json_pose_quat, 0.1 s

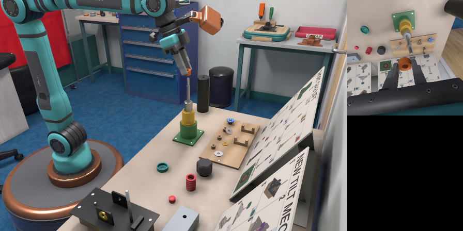R 648 -104 283, 38 -9 -92, 22 98 0, 29. Camera 781 -970 606, -18 85 -50, 98 19 -3
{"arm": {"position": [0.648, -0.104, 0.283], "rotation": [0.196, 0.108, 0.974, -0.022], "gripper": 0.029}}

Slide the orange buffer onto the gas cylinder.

{"arm": {"position": [0.650, -0.086, 0.277], "rotation": [0.195, 0.110, 0.974, -0.023], "gripper": 0.000}}
